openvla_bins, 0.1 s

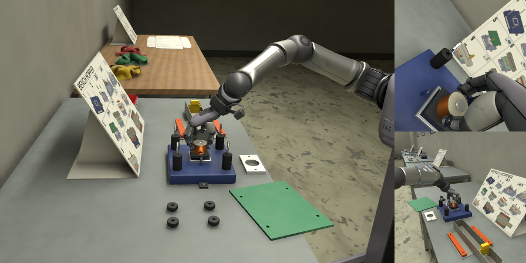R 7 39 1092, -4 92 39, -100 -2 -6, 30, tips 12 17 105, 19 59 105, 5 60 105, -9 32 49. Base. Camera 522, 4 -92 -38

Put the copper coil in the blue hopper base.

128 129 128 128 128 128 48 128 128 128 128 128 128 128 128 128 128 128 128 128 128 128
